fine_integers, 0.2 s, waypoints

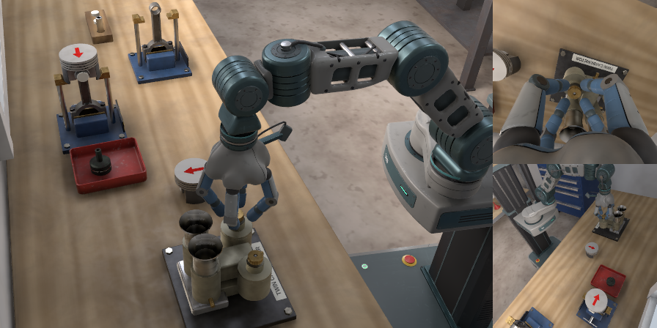R 577 235 136, 0 0 -100, 34 94 0, 34, tips 0 -26 157, 27 0 158, 0 26 157, -27 0 157. Camera 712 951 875, -16 -74 -65, -98 18 3
57662,23460,13631,5446,30933,22,3364,0,-2618,15728,2691,0,15753,0,2646,15709,-2659,0,15712

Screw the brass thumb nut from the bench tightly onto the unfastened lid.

57723,23421,13559,-9140,30055,8,3371,0,-2624,15725,2730,0,15742,0,2657,15704,-2635,0,15682
